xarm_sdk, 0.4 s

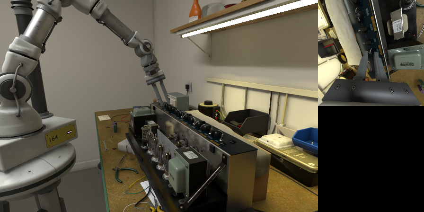R 372 407 225, 31 16 -94, -87 -35 -34, 17. Camera 706 -351 404, -42 88 -23, 90 43 -3
arm.set_servo_cartesian([371.9, 406.6, 224.6, -159.9, 1.6, -67.5])
arm.set_gripper_position(183)

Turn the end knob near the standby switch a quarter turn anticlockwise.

arm.set_servo_cartesian([374.4, 405.9, 223.7, -162.2, -9.2, -36.4])
arm.set_gripper_position(90)
